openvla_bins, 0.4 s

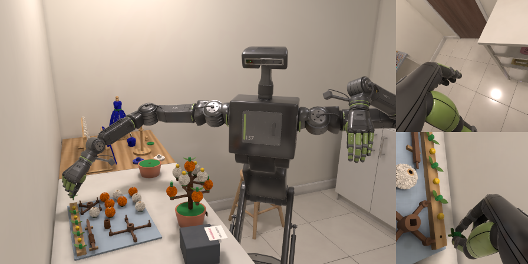R -520 258 1387, -34 89 29, -28 19 -94, 0, tips 15 35 124, 17 54 125, 6 44 66, -10 42 58, -22 41 52. L 504 65 1105, 1 96 29, 32 -28 91, 96, tips 15 12 123, 21 -106 124, 4 -106 125, -13 -107 122, -28 -104 102. Base. Camera 721, -1 -96 -29

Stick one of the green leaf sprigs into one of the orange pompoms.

168 115 143 129 159 138 0 128 130 127 128 125 127 128 129 127 128 128 128 128 128 128 128 128 128 128 128 128 255 128 128 128 128 128 128 128 128 128 128 128 128 128 128 128 128 128 128
